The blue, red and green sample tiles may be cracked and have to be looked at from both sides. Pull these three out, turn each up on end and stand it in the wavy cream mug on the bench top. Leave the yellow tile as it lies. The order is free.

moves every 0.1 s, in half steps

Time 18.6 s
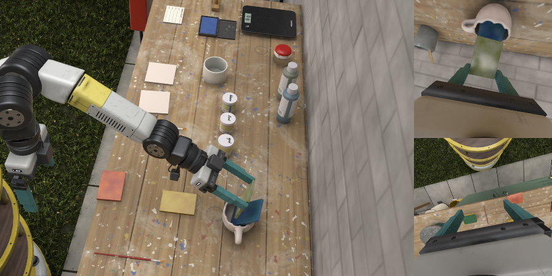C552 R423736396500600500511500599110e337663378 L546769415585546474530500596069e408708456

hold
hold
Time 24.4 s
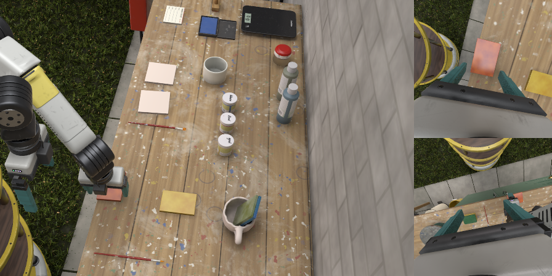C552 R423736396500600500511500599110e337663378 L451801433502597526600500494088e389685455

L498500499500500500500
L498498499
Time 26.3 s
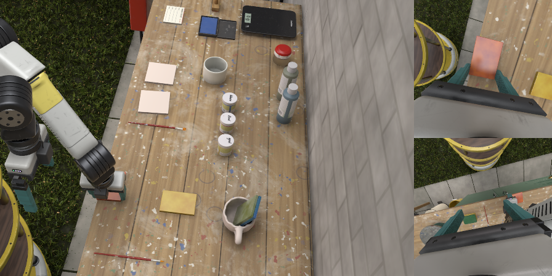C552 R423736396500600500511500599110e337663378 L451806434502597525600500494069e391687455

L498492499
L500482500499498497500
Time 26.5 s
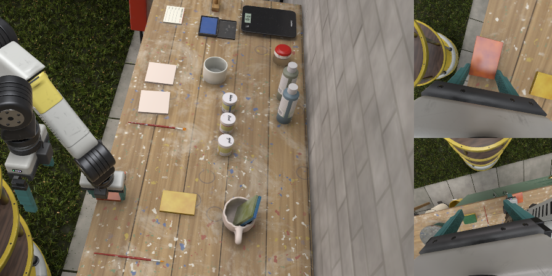C552 R423736395500600500511500599110e337663378 L451806434502597525600500494069e391687455

L509470499497494491500
L513462498494488485500
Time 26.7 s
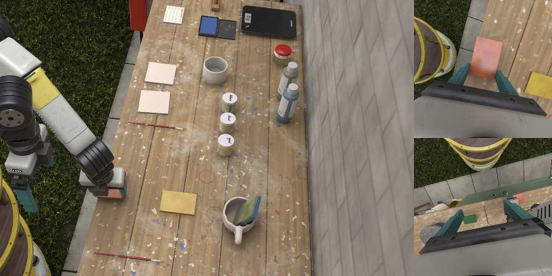C552 R423736396500600500511500599110e337663378 L453802434505597524600495497069e389685455

L523458495492482480500
L530462493490480478500
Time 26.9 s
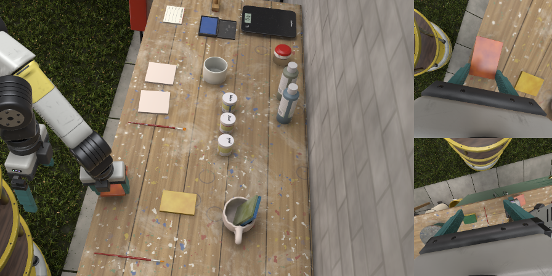C552 R423736396500600500511500599110e337663378 L456798433511597521599487505069e386682456

L537464489487480475500
L544464487487478475500
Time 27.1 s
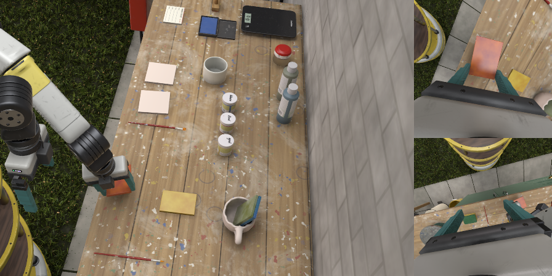C552 R423736396500600500511500599110e337663378 L460794432519597517597478514069e383680457

L549464486487478477500
L553466486485480476500
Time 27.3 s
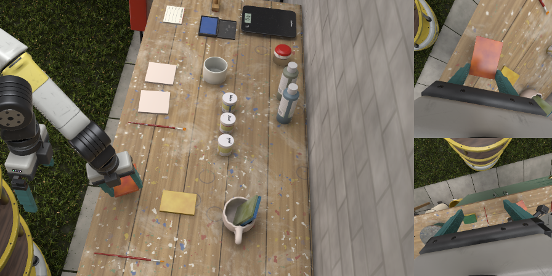C552 R423736395500600500511500599110e337663378 L466790430526596514593471524069e382679457

L557466485483480475500
L561466482482480477500
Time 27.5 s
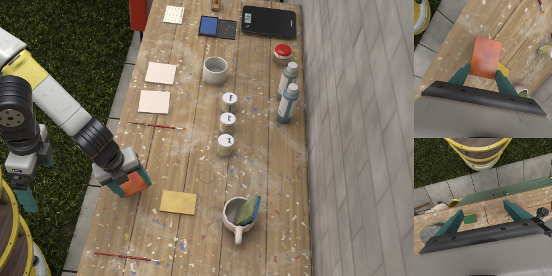C552 R423736396500600500511500599110e337663378 L473787428534594510588465533069e382679456

L566468479482480479500
L568470480482480479500
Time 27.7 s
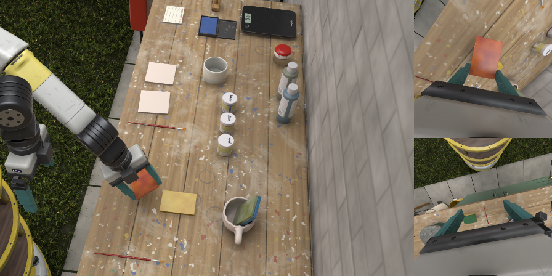C552 R423736396500600500511500599110e337663378 L481783426540591506582461542069e382680456

L569470481480482479500
L569472481478482478500
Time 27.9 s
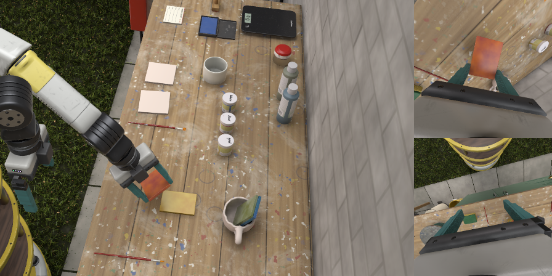C552 R423736395500600500511500599110e337663378 L489780423547588502575459551069e384681455

L571474481477482480500
L574474480477482480500
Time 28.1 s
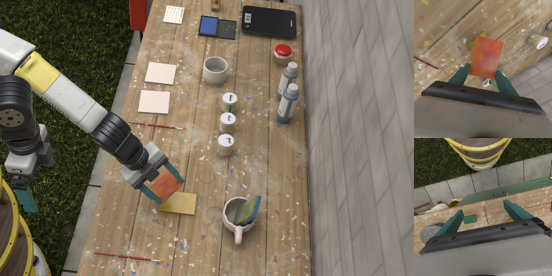C552 R423736396500600500511500599110e337663378 L497778421553585498568459560069e386683454

L573476482477482480500
L573476482476484482500
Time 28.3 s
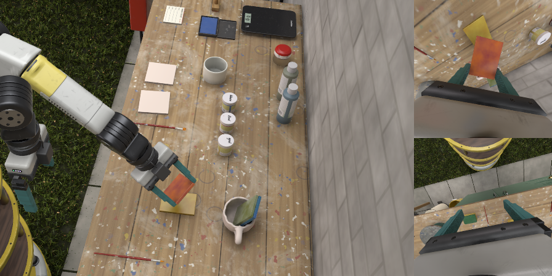C552 R423736396500600500511500599110e337663378 L504776420558581495563459566069e389685453

L573478484474484483500
L572482486474484483500
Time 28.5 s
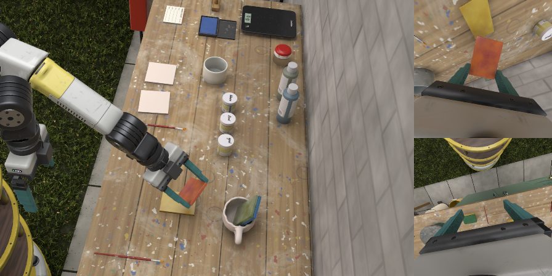C552 R423736396500600500511500599110e337663378 L514773417565576490554464576069e392688452

L569484487474486483500
L566484490472486482500
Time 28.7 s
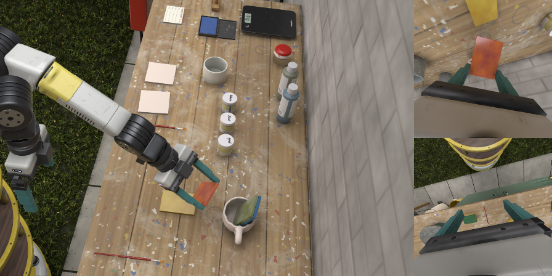C552 R423736395500600500511500599110e337663378 L523772416570570487547469582069e395692452

L566486492472486482500
L564488491471488484500
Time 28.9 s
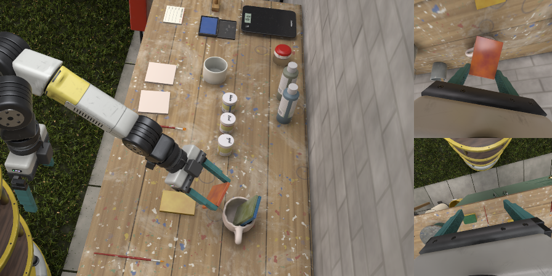C552 R423736396500600500511500599110e337663378 L530770415575564483541475588069e399696451

L561492495470490484500
L557494500469490486500
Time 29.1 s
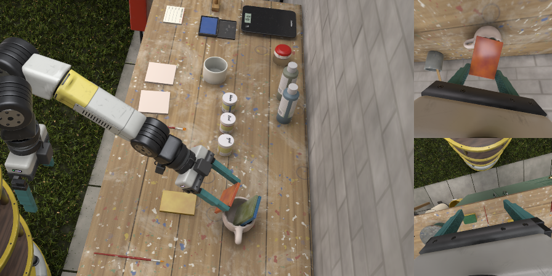C552 R423736396500600500511500599110e337663378 L537770414579558479536484592069e402700452

L551494500471490486500
L544496500473492487500
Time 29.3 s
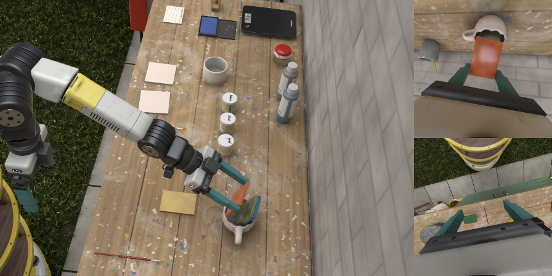C552 R423736396500600500511500599110e337663378 L543770414582551476532493594069e406704454

L530498504480494491500
L518498504487496494500
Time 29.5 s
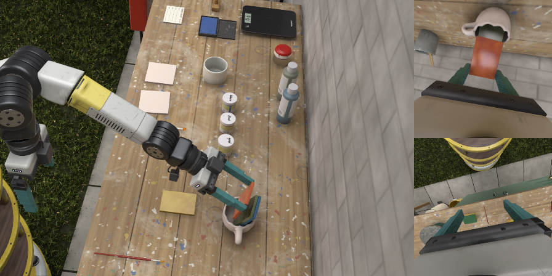C552 R423736396500600500511500599110e337663378 L546770414584547474530498595069e408708455

L508496502493498496500
hold
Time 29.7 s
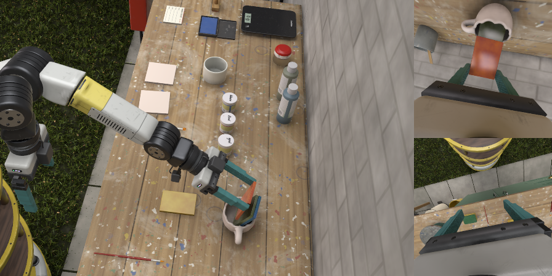C552 R423736396500600500511500599110e337663378 L547769415585546474530500596069e409709455

hold
hold
L496508501
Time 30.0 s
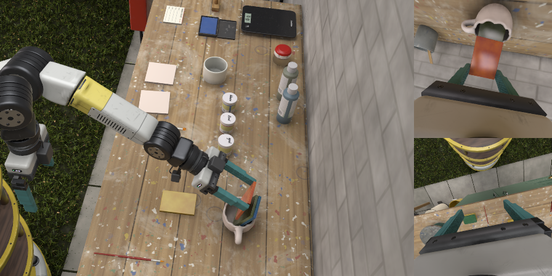C552 R423736396500600500511500599110e337663378 L547770415585546474530500596069e409709456

L495518503501500503500
L495528503501500504500
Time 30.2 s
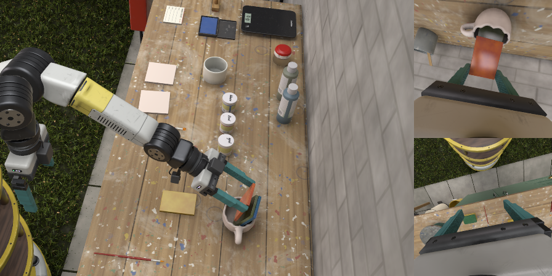C552 R423736396500600500511500599110e337663378 L547773415584547474530500596069e409710455

L495534503501500504500
L495534503502500507500
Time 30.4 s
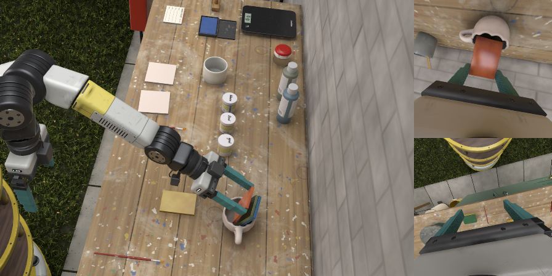C552 R423736396500600500511500599110e337663378 L547777415583549474530500595069e410711456

L497528503502500507500
L498522499502500507500
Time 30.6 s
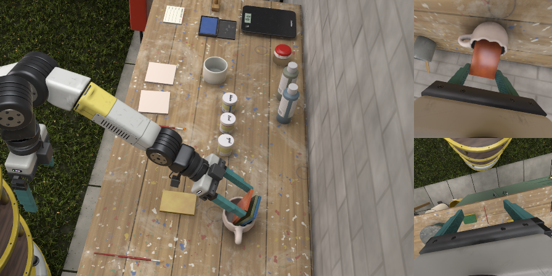C552 R423736396500600500511500599110e337663378 L547780415582552475530500596069e411713456

L500518500502500507500
L500510500503500505500
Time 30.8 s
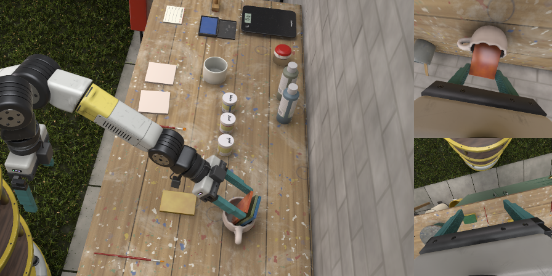C552 R423736396500600500511500599110e337663378 L547782415580554475530500596069e412715456

L500508500501500503500
hold
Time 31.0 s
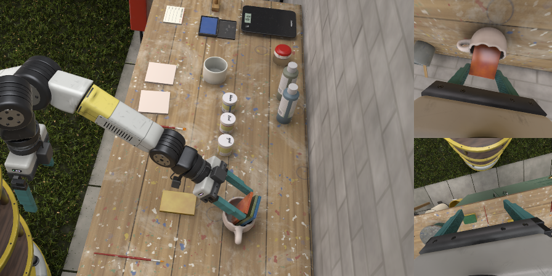C552 R423736396500600500511500599110e337663378 L547783415579556475530500596069e412716455

L500500500500500500500
hold
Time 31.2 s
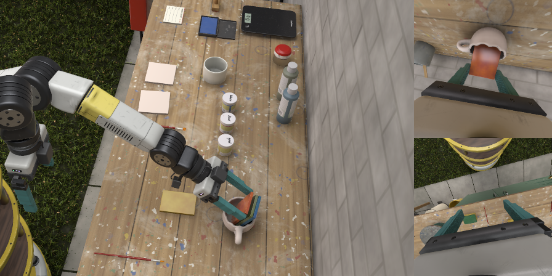C552 R423736396500600500511500599110e337663378 L547783415579556476530500596069e412716455

hold
L498500499501500498519
hold
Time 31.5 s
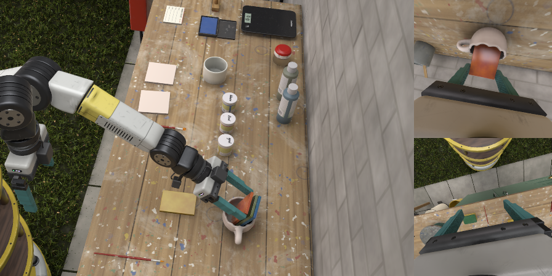C552 R423736396500600500511500599110e337663378 L547783415579556476530500596069e412716455

hold
hold
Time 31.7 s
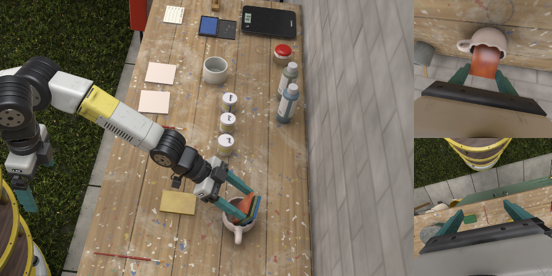C552 R423736396500600500511500599110e337663378 L547783415579556476530500596070e412716455

hold
L498496499
